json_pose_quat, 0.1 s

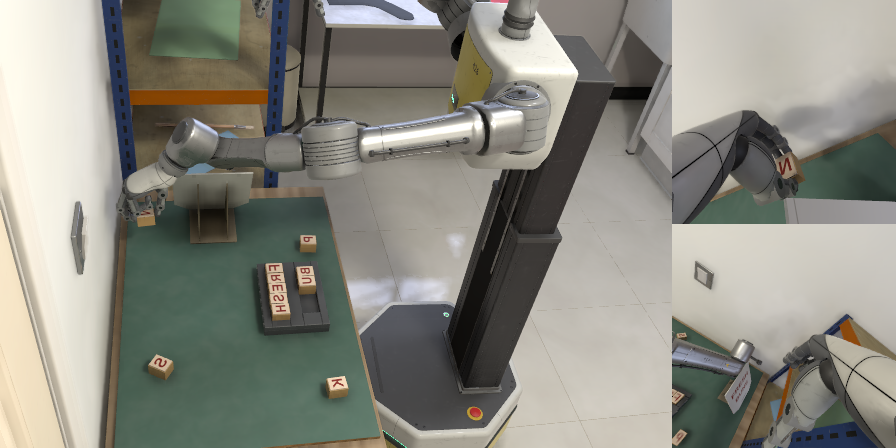R 537 2 567, 0 0 -100, 100 0 0, 104, tips 9 -10 133, 25 112 135, 7 113 135, -11 113 131. L 843 112 125, 2 -5 -100, -97 -22 -1, 33, tips 14 -25 134, 25 -74 136, 7 -75 135, -11 -44 63. Base. Camera 665 1361 1223, -15 -73 -66, -99 11 10
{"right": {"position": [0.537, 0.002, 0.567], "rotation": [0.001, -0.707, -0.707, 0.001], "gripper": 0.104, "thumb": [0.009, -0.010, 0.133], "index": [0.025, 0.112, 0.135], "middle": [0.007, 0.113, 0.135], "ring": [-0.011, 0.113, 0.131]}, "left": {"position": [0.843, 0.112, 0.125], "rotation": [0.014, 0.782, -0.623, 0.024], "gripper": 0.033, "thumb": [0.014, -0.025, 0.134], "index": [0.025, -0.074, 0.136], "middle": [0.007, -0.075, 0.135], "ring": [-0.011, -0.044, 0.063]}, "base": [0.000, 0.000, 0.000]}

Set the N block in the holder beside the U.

{"right": {"rotation": [0.000, -0.707, -0.707, 0.002]}, "left": {"position": [0.822, 0.181, 0.124], "rotation": [0.017, 0.782, -0.623, 0.021], "gripper": 0.018, "thumb": [0.015, -0.039, 0.130], "index": [0.024, -0.068, 0.133], "middle": [0.007, -0.067, 0.133], "ring": [-0.011, -0.045, 0.061]}}
